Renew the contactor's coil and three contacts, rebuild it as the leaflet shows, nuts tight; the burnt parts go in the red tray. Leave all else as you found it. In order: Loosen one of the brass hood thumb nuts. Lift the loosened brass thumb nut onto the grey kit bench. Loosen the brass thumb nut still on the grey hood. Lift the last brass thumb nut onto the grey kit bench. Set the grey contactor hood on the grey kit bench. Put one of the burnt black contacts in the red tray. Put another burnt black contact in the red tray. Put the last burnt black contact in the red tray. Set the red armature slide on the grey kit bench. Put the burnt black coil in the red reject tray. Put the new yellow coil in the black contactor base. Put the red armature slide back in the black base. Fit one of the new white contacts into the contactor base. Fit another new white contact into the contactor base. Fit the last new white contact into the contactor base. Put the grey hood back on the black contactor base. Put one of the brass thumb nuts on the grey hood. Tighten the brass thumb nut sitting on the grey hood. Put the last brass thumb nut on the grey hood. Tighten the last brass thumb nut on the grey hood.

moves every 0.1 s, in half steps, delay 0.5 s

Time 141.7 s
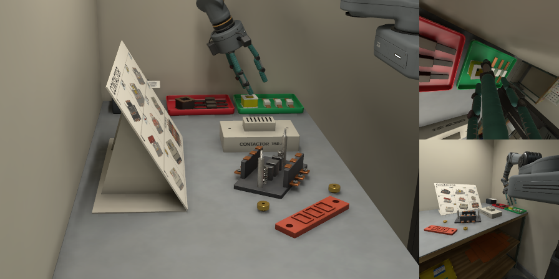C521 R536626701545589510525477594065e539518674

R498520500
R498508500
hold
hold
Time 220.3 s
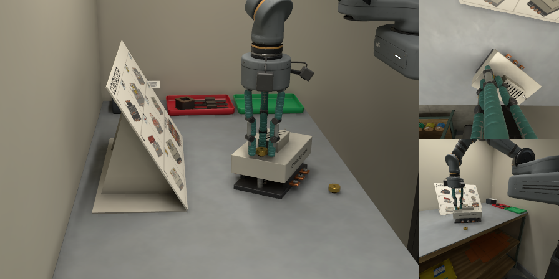C521 R530619550500600500413500550032e557504583

R500500500500380500500
R500502500500382500500
R500502500500380500500
R502500500500388500500
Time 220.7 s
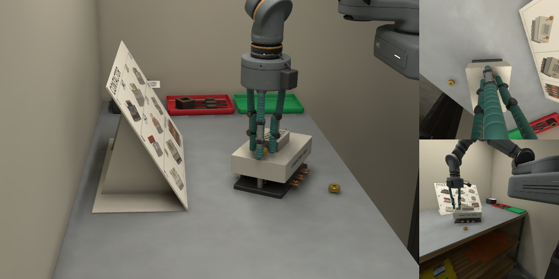C521 R530619550500600500407500463032e557504583

R502498500500430500500
R500500500
hold
hold
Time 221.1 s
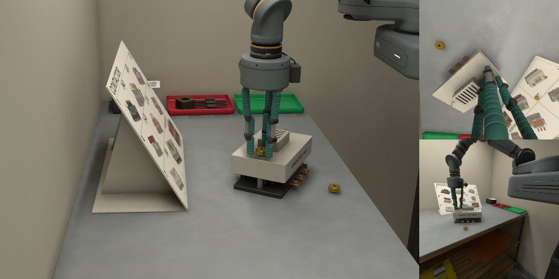C521 R530619550500600500471500404032e557504583

R500500500500516500485
R502500500500536500500
R502500500500570500500
R500500500500602500500
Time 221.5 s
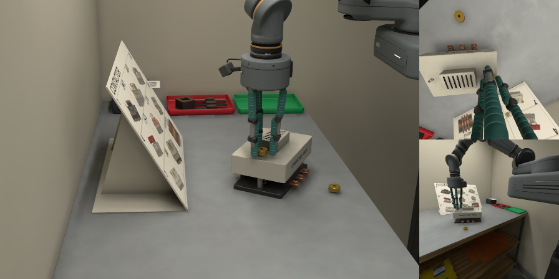C521 R530619550500600500524500403032e557504583

R502500502502618500500
R502500502502620500500e502506502
R502500502500620500492
R502498502500620500500
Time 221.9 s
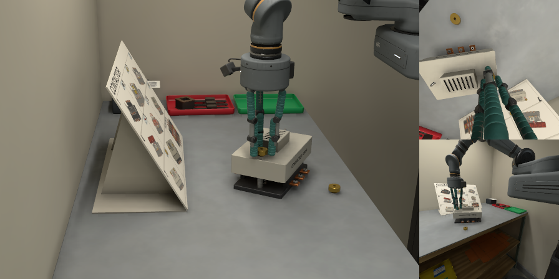C521 R530619550500600500512500401026e557504583

R502498502500620498500
R502498500500620498500
R502498500500620498500
R502498500500620500500
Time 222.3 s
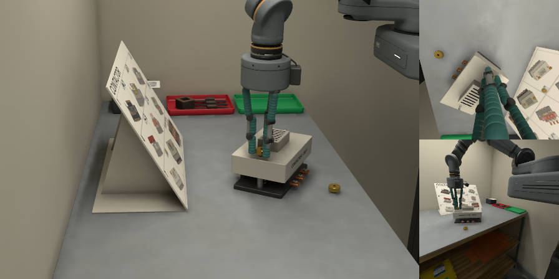C521 R530619550500600500436500423024e558504583

R502498500500620500500
R502498500500620500500
R500498500500620500500
R500498500500620500500
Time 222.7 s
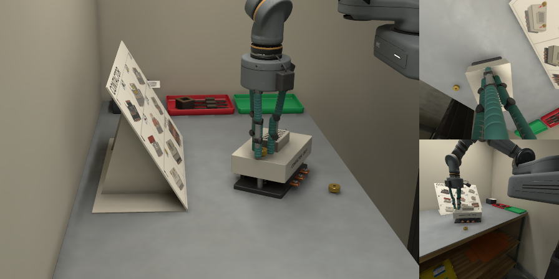C521 R530619550500600500400500502023e558505583

R500498500500620500500
R500498500500620500500
R500498500500620500500e502502506
R500498500500620500500
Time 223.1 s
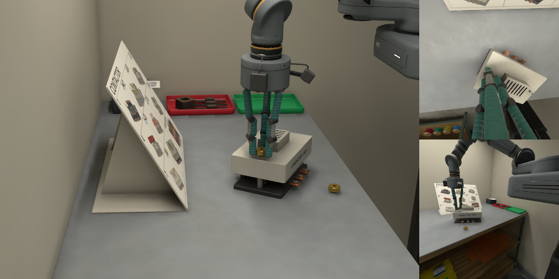C521 R530619550500600500439500580023e557504583

R500498500500620500500
R500498500500618500500
R500498500500620500500
R500498502500620500500
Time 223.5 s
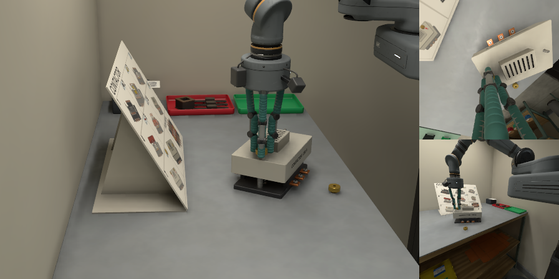C521 R530619550500600500525500597023e557504582

R500498502500620500500
R500498502500612500500
R500498502500570500500
R500498502500526500500
